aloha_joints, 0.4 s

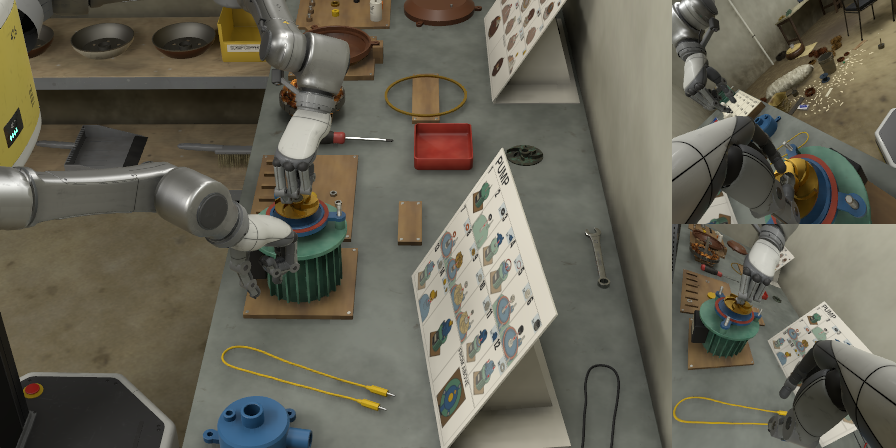R joints 95 91 -106 125 91 -29 7, 576 -327 225, 0 0 -100, 72 70 0, 13, tips 15 30 134, 16 71 135, 7 47 81, -11 43 72. L joints 79 36 -69 95 109 -62 -41, 593 -47 185, 0 0 -100, 33 94 0, 7, tips 17 -34 122, 18 -67 123, 7 -47 78, -10 -44 69. Torso joints 724. Base. Camera 798 -1569 1246, -7 80 -59, 100 6 -4
[1.382, 0.630, -1.211, 1.664, 1.896, -1.076, -0.715, 0.07, 0.017, -0.034, 0.122, 0.018, -0.067, 0.123, 0.007, -0.047, 0.078, -0.010, -0.044, 0.069, 1.651, 1.589, -1.850, 2.178, 1.593, -0.515, 0.118, 0.13, 0.015, 0.030, 0.134, 0.016, 0.071, 0.135, 0.007, 0.047, 0.081, -0.011, 0.043, 0.072, 0.724, 0.000, 0.000, 0.000]

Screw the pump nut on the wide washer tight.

[1.385, 0.677, -1.257, 1.759, 1.775, -0.956, -0.463, 0.07, 0.017, -0.034, 0.122, 0.018, -0.067, 0.123, 0.007, -0.047, 0.079, -0.010, -0.044, 0.071, 1.651, 1.589, -1.850, 2.179, 1.590, -0.515, 0.121, 0.12, 0.015, 0.030, 0.134, 0.016, 0.072, 0.135, 0.007, 0.047, 0.080, -0.011, 0.043, 0.072, 0.724, 0.000, 0.000, 0.001]
